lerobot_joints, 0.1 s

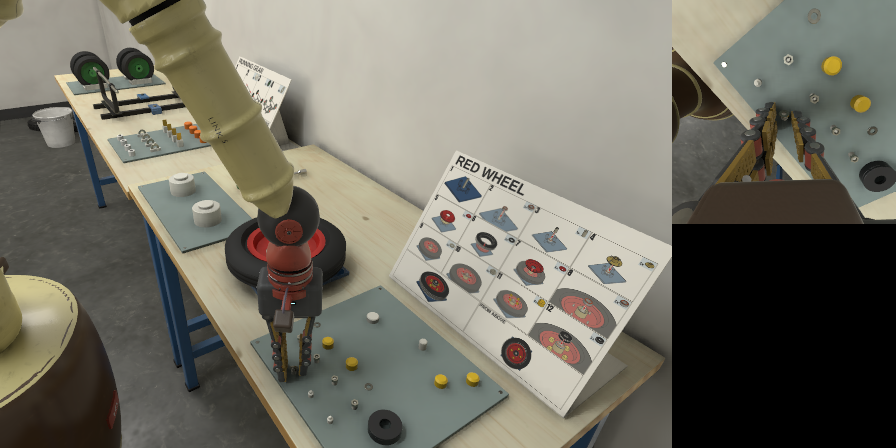R joints 5 25 11 119 0 26 -85, 508 -45 24, 0 0 -100, 98 -18 0, 20. Torso joints 231. Base. Camera 461 -579 612, 18 84 -52, 98 -19 3
{"j1.pos": 5.4, "j2.pos": 24.7, "j3.pos": 10.6, "j4.pos": 118.5, "j5.pos": -0.1, "j6.pos": 26.0, "j7.pos": -85.1, "grip.pos": 15, "t1.pos": 231.3, "forward.pos": 0.0, "left.pos": 0.0, "turn_left.pos": 0.0}

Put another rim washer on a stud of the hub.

{"j1.pos": 5.4, "j2.pos": 24.9, "j3.pos": 10.7, "j4.pos": 118.4, "j5.pos": -0.1, "j6.pos": 25.7, "j7.pos": -85.1, "grip.pos": 15, "t1.pos": 231.4, "forward.pos": -0.1, "left.pos": 0.1, "turn_left.pos": 0.0}
